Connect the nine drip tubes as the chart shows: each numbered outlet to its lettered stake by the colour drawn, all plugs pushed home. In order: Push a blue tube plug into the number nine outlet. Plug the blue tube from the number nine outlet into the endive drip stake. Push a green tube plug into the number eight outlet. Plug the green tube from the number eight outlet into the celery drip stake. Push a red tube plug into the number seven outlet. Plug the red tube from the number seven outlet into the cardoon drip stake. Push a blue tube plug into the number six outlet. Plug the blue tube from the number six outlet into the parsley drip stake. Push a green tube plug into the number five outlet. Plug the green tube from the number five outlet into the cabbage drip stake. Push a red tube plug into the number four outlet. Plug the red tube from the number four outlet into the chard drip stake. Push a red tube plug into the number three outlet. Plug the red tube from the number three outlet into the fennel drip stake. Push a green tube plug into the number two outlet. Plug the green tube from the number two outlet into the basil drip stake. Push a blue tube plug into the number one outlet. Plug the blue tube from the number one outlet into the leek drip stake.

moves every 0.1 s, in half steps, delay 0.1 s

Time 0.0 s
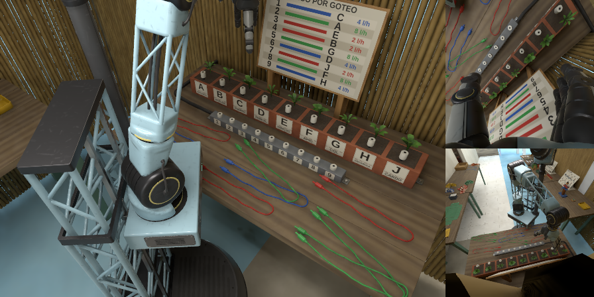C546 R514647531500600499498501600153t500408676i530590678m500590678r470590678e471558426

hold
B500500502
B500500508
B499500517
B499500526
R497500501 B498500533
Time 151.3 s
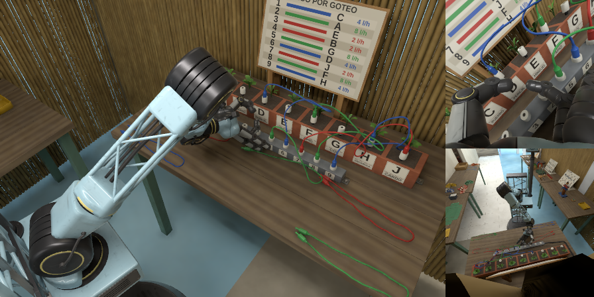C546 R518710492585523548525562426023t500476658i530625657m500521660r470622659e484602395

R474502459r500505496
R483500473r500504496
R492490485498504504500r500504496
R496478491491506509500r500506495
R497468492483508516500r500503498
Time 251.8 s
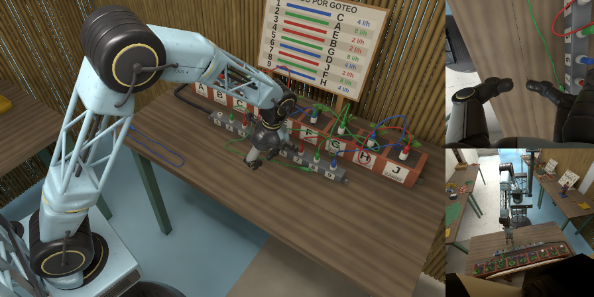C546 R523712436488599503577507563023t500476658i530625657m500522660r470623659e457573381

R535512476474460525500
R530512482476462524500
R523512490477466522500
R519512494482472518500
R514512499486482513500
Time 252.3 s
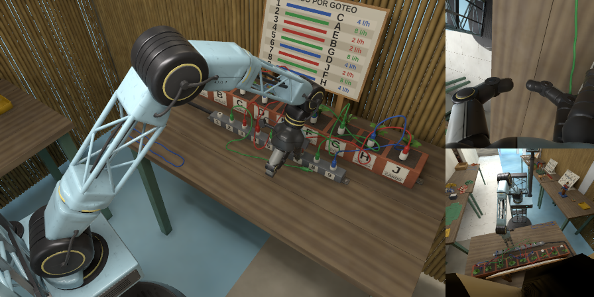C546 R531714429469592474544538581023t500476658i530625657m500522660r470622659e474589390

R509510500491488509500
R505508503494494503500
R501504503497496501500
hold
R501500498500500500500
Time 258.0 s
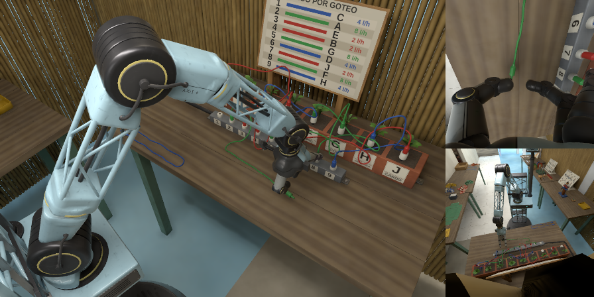C546 R543720422511598513564483575023t500476658i530625657m500522660r470624657e461573372

hold
R498512499499502502500
R498528499495504504500
R496548500494508508500
R496558500494510508500
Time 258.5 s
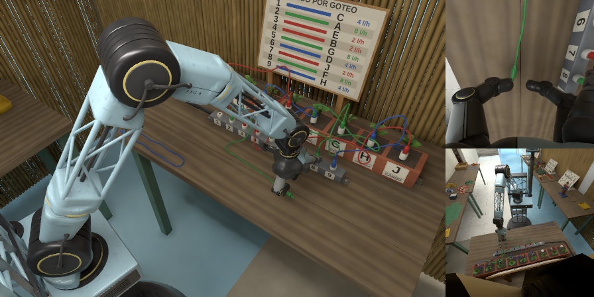C546 R542726422509599510567487573023t500476658i530625657m500522660r470624657e464576375

R496556498495506504500
R498546499497502501500
R498532499
R500520500
hold
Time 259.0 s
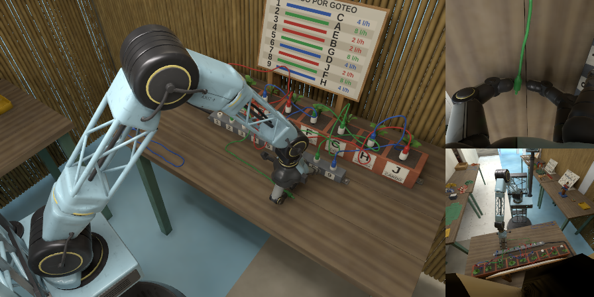C546 R542735422508599508569489571023t500476658i530627654m500522660r470624657e469580379

Ri500496504
Ri500495505
Ri500494505
Ri500496503
Ri500496504
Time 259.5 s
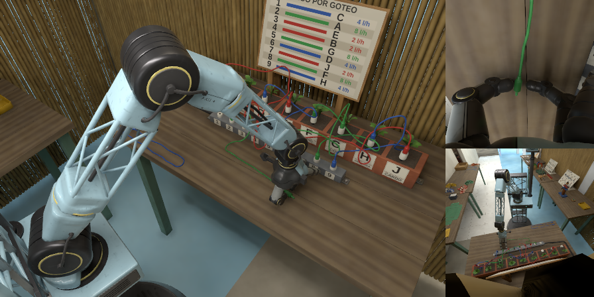C546 R542736422508599509569488571022t500476658i530628654m500522660r470624657e469581378

Rt500501501i500495505m500498500
R500504500t500505501i500496504m500495500
R500502500500500500500i500497503m500495500
Rt500504500m500495500
Rt500503500m500495500
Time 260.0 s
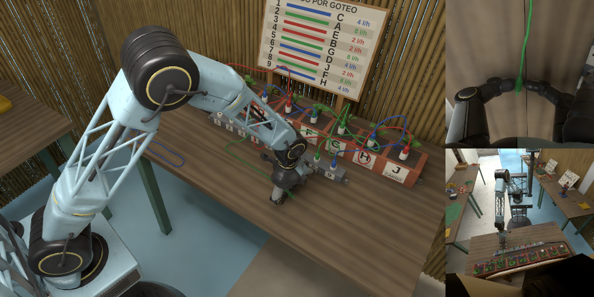C546 R542736422509599510569487571014t500480658i530626656m500518660r470624657e469580378

Rt500503500m500495500
Rt500503500m500499500
Rt500502498i500497503m500494496r500498502
Rt500505496i500493506m500488493r500493506
Rt500508494i500490508m500483489
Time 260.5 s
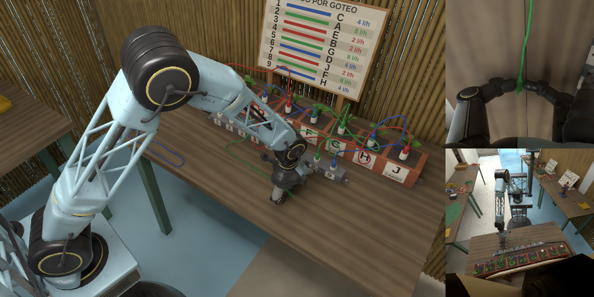C546 R542736422509599510569486571008t500482657i530626655m500514659r470623659e469580378

Rt500505496m500489494r500492506
Rt500507497i500493506m500489495r500492506
Ri500493506r500492506
R498500499t500508496m500488494r500492505
R498484504500504500500t500509496m500486493r500492505
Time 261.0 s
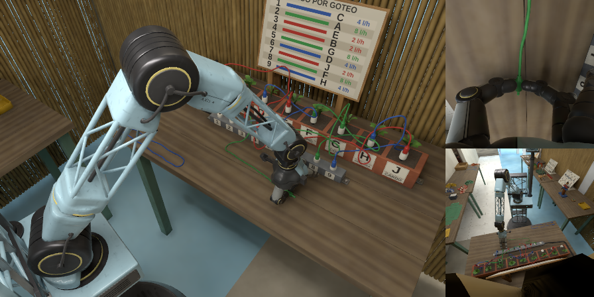C546 R542736422509599511569486571006t500483657i530626656m500512659r470612667e469580377

R498462508505508496500m500485492r500493505
R496430520511520492500t500510495i500492506r500492505
R493406535516532490500i500492506m500484491
R490390549521540491500i500492506r500497501
R485386558524542492500t500510494i500492505m500483490r500498501
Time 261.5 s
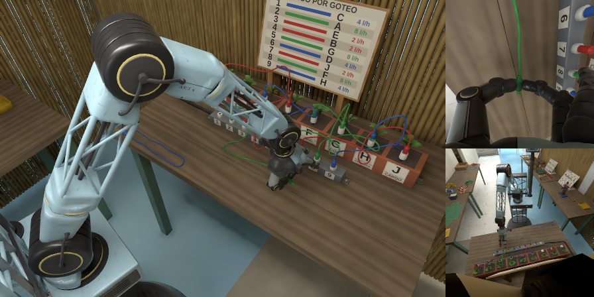C546 R541720428518597517579476556006t500483658i530614665m500512660r470601674e459573376

R483386566527544496500i500492505r500497501
R481390571530544500500i500492505r500496502
R476396576530542502500i500492505
R474400579532538503500i500492505r500497501
R470404583534536504500i500492504r500497501
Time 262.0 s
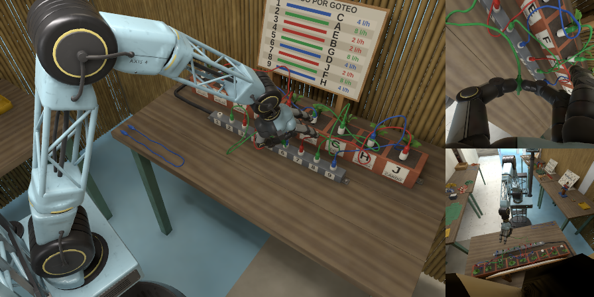C546 R536692446529590531593465514006t500483658i530603672m500512660r470597676e438562374

R467410589538536504500
R462416593541534504500
R457422595542532502500i500497501
R452430599543530500500
R448438604546530499500
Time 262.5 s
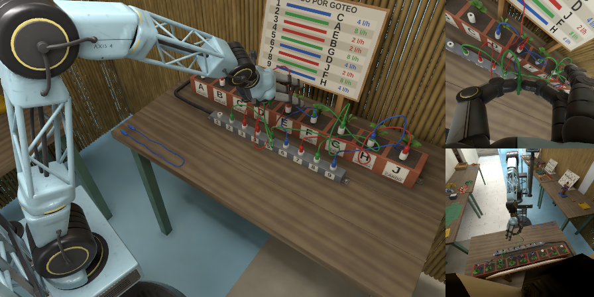C546 R527669470540577550591470473006t500483658i530595676m500512660r470595676e424557372

R444450606547530497500
R439458608546530495500
R433470610545528492500
R432482611544528489500
R436494604541528487500
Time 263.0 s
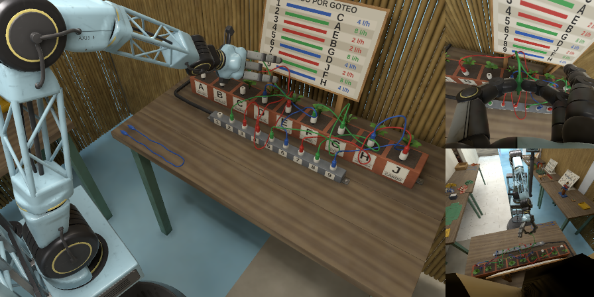C546 R511657501560549563577486438006t500483658i530594676m500512660r470595676e418557378

R433502601538526484500
R434512596534526482500
R435520594533524481500
R435530593529522479500
R436536588525520479500
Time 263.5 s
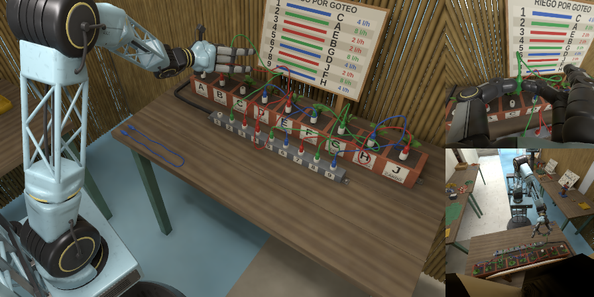C546 R497659524577524559561496421006t500483658i530594676m500512660r470594676e423564396

R437544585520518479500
R437550585517516480500
R435560585514512482500
R434568587509508487500
R435576585
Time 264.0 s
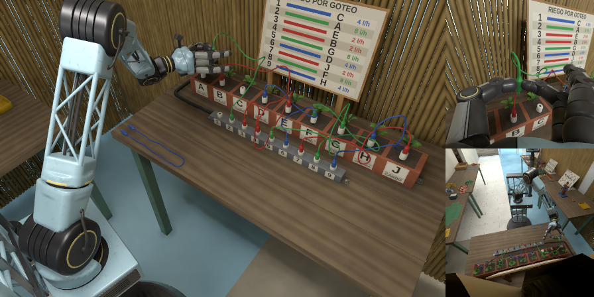C546 R479672548587502549549501413006t500483658i530594676m500512660r470594676e425588434

R440584579
R447582567
R460574554
R475560539
R488544523
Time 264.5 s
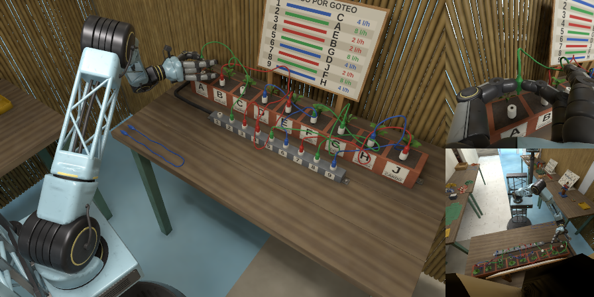C546 R467692565588501548548500412006t500483658i530594676m500512660r470594676e421608452

R497528510
R500512504
R500504500500498500500
hold
R501500498
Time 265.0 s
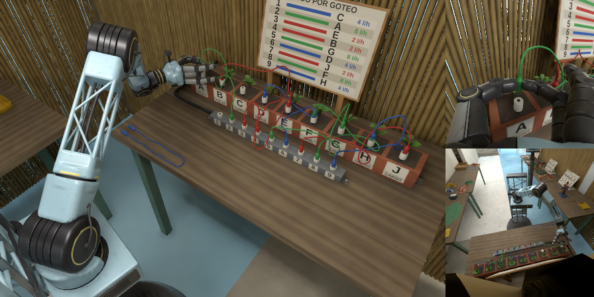C546 R466695566587500549549500413006t500483658i530594676m500512660r470594676e421611454

hold
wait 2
R501504498t500513493i500501500m500480488r500501500
R503508499499500497500t500517490m500473482
R503512499t500518489m500472481
R502512501m500472480r500499500
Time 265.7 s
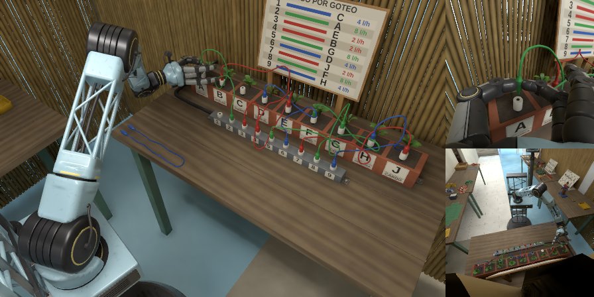C546 R467696566587500549549500413006t500483658i530595676m500512660r470595676e421611455

R500512500i500499500
R500512500
R500514500
R500512500
R498512499
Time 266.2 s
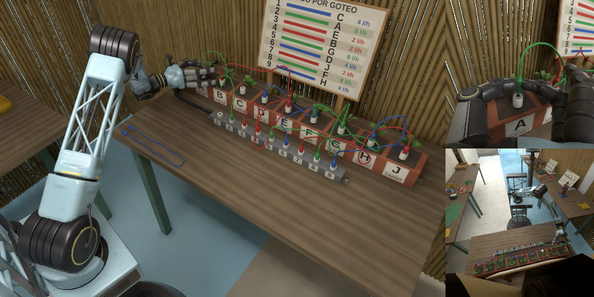C546 R467700566587500549549500413006t500484658i530594676m500512661r470594676e421614456

R499512497
R501514498
R501514498
R500514500
R500516500
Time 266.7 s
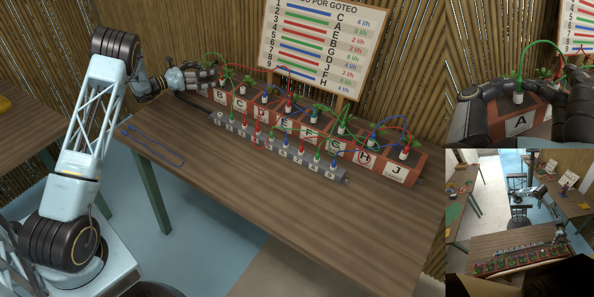C546 R467702566587499549549500413005t500484658i530594676m500512661r470594676e421615457

R500520500
R501522498
hold
hold
R503514499
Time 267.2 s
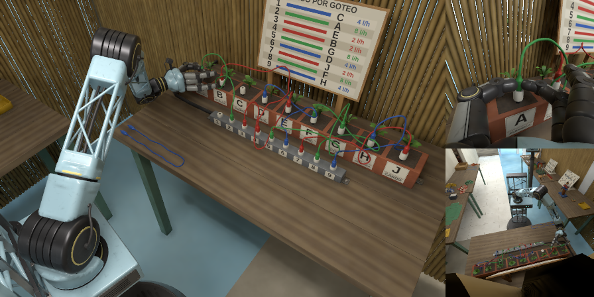C546 R466704566587499549549500413005t500484658i530594676m500512661r470594676e421617458

hold
Rt500514492m500478486
R501510498t500505498m500492496
R501506498500500500500t500499500m500499500
Rm500501500
Rt500499500m500501500
R497500496t500499500m500501500e490496502
R489492494t500497500m500503500
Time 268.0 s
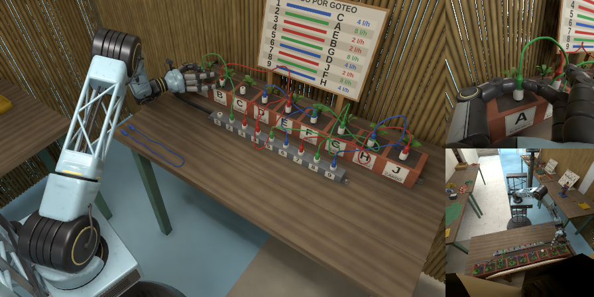C546 R466704566587499549549500413008t500482658i530594676m500513661r470594676e421617458

R480488492500502500500t500493500i500510495m500508500r500510495
R468486488498504504500i500517491m500508499r500519489
R443484479495512513500t500496499i500517491r500520489
R421480470495520522500t500499500i500516490r500519487
R410482461499526531500i500515489r500512491
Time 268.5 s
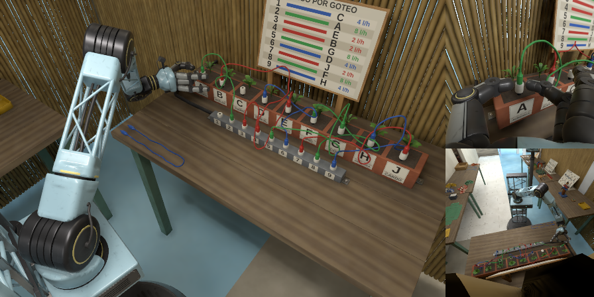C546 R455701561590508543543502410022t500476658i530612667m500521660r470615665e416611456

R412488456506532537500i500512491r500509493
R416494449509534539500
R417498447514534539500i500503497r500503497
R417500443518534539500i500501499
R416504440518534539500i500502498
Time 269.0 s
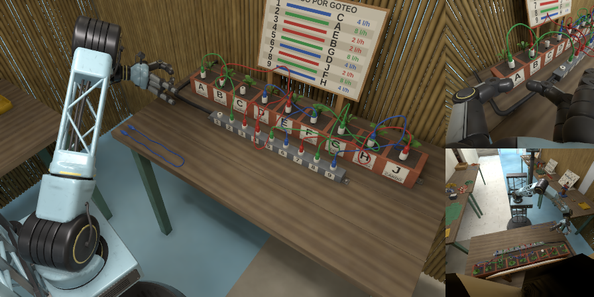C546 R435700549592532522517519403022t500476658i530622659m500522660r470623658e412606453

R416510436518532539500i500504496r500505496
R418512432520530540500r500505496
R420514429519530542500
R422518430516530542500i500504496
R426520434513530543500
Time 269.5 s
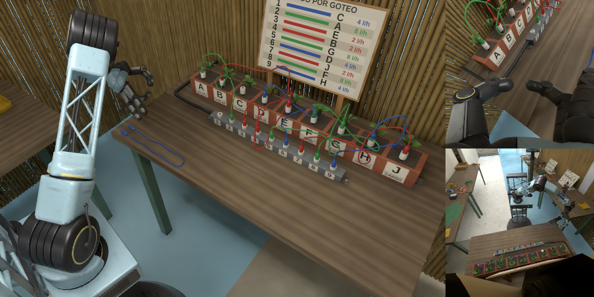C546 R411704530578562507478537410022t500476658i530622660m500522660r470624657e413598447

R434524436513530543500
R440524442513530543500
R447524445512532542500
R454524453511532544500
R462526457511532544500
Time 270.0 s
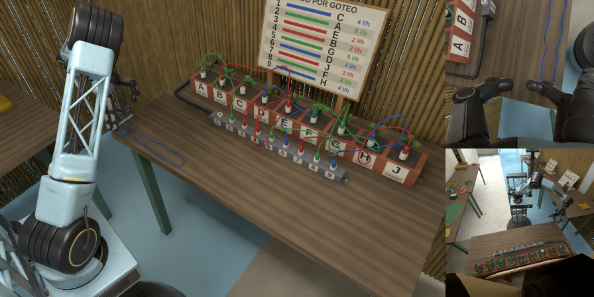C546 R395711516551586499443533425022t500476658i530622660m500522660r470625657e421592439

R466526462512532542500
R469528464510532541500e561494469
R476528469510530541500
R482530475509528539500
R485528481509524534500
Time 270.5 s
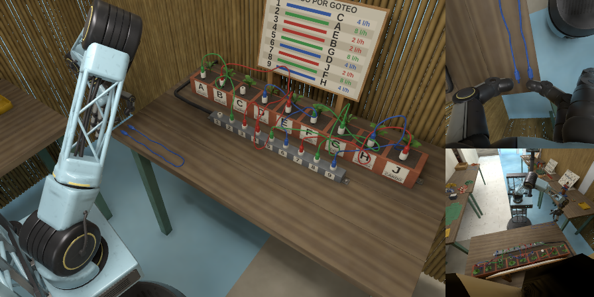C546 R387718508522598498419518445022t500476658i530622660m500522660r470625657e432590433

R490528485507518529500
R496526491505512521500
R498522495502506513500
R499514497501502507500
hold
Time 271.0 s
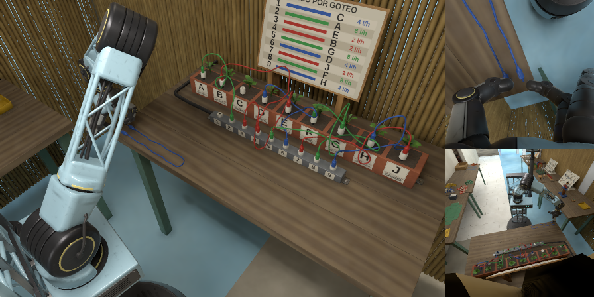C546 R384724505505600502411505455022t500476658i530622660m500522660r470625657e441591429

hold
hold
hold
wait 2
R500506500500504500500t500497500m500503500
R499514502500508500500
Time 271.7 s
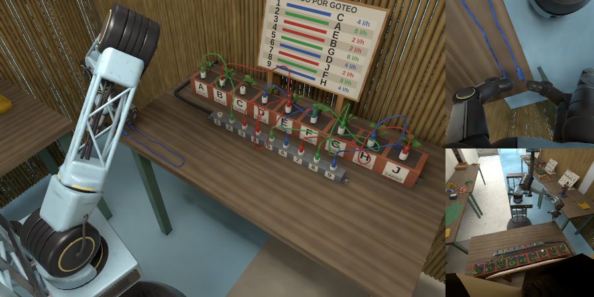C546 R385724505503600502410504456022t500476658i530622660m500522660r470625657e442591429

R498528504500512500500
R500538504500512500500
R499540502500508500500
R500536500
R501526498
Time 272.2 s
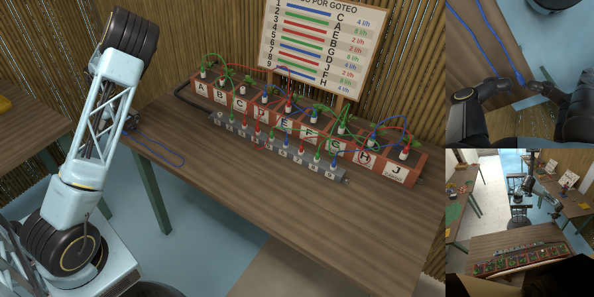C546 R384733506504600501407504463028t500474658i530622660m500525660r470625657e441594433

R501516498
R500506500
hold
hold
hold
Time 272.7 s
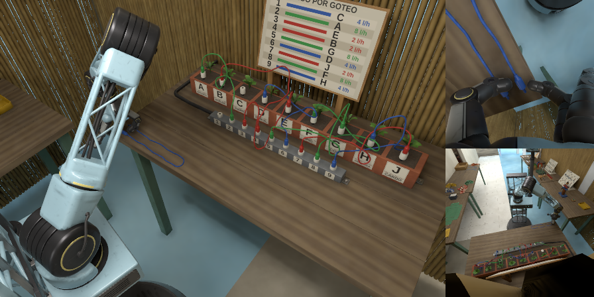C546 R384736506504600501407504463028t500474658i530622660m500525660r470625657e441596435

R498500499t500505500i500503497m500496500
R498502499t500506500m500495500
Rt500506500m500495500
Rm500495500
Rt500503500m500495500
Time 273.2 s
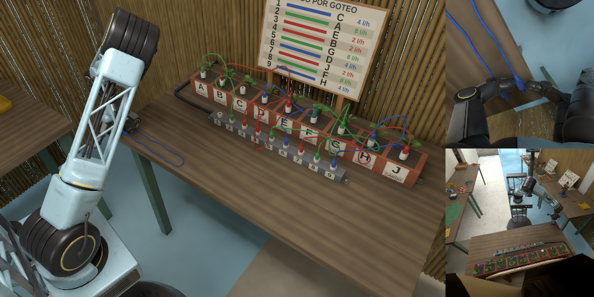C546 R384736506504600501407504463018t500479658i530621660m500520660r470625657e441596435

Rt500503500m500495500
Rt500500499m500495500
Rt500503498i500503498m500494497r500499501
Rt500507495i500499501m500488493r500495504
Rt500509495i500495504m500486492r500492506
